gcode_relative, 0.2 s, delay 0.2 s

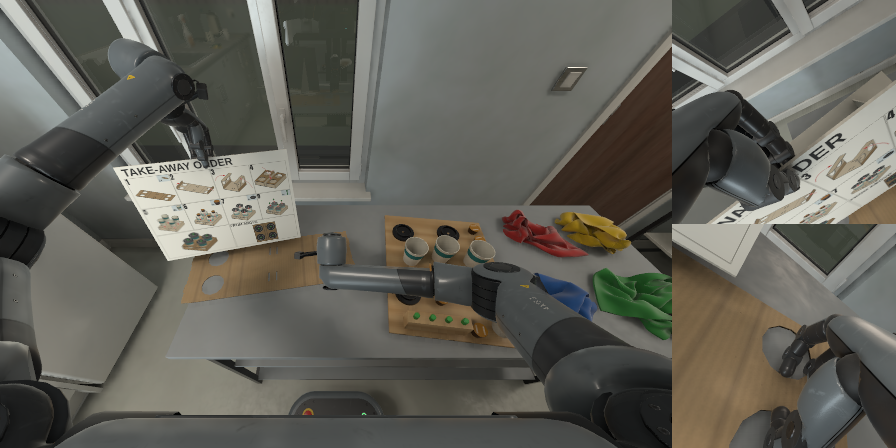R 557 26 0, 0 1 -100, 100 -3 0, 16, tips 16 23 108, 26 67 110, 6 45 64, -14 43 57. L 644 344 318, -34 -6 -94, -92 -20 34, 0, tips 16 -38 123, 24 -53 124, 6 -52 124, -13 -52 121. Base. Head 0 49. Camera 129 1 654, 66 0 -75, 0 -100 0

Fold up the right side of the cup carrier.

T1 G91 G1 X-21.2 Y-4.9 Z-0.4 A0.3 B-0.1 C1.4 S1.3
